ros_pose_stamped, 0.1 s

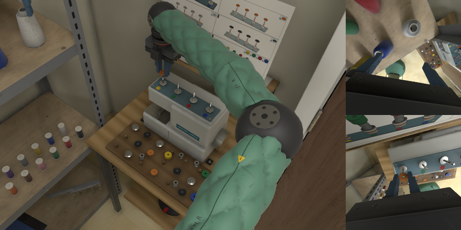R 961 -408 983, 0 0 -100, -66 -75 0, 23. L 901 -9 1260, 0 0 -100, 0 -100 0, 110. Camera 178 -373 1715, 63 -6 -78, -7 -100 2
right_pose: {position: {x: 0.9610, y: -0.4081, z: 0.9829}, orientation: {x: -0.935, y: 0.353, z: 0.001, w: 0.002}}
right_gripper: {position: 0.0234}
left_pose: {position: {x: 0.9014, y: -0.0091, z: 1.2602}, orientation: {x: -1.000, y: 0.000, z: 0.000, w: 0.001}}
left_gripper: {position: 0.1100}

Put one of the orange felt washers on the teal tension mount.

right_pose: {position: {x: 0.9620, y: -0.4087, z: 0.9798}, orientation: {x: -0.935, y: 0.353, z: 0.000, w: 0.001}}
right_gripper: {position: 0.0208}
left_pose: {position: {x: 0.9013, y: -0.0094, z: 1.2603}, orientation: {x: -1.000, y: 0.000, z: 0.000, w: 0.000}}
